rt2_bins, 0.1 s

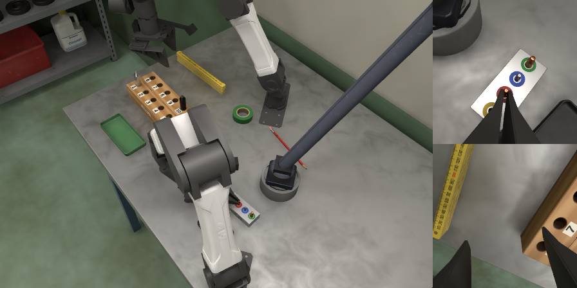R 398 -297 117, -6 -3 -100, -6 100 -3, 75. L 96 94 37, -67 -4 -74, 1 100 -7, 5. Camera 22 531 833, 17 -59 -79, -96 -27 0

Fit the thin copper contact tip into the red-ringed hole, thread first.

0 128 128 128 128 128 128 0 128 128 127 128 128 128 188
